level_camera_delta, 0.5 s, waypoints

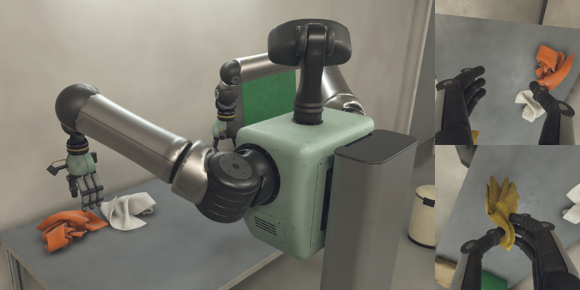R 37 544 1367, 1 100 0, -100 1 9, 8, tips 0 -11 143, 23 11 145, 0 15 147, -23 9 145. L -387 582 1140, 0 100 0, -72 0 70, 79, tips 0 49 145, 23 -48 147, 0 -48 147, -23 -48 147. Base. Camera 814, 1 34 94, 100 -2 0

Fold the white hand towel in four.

R503503507499500500492t500510496i500496498m500491497r500496499 L503500506499500500501t500501500i500500500m500500500r500500500 B558386497
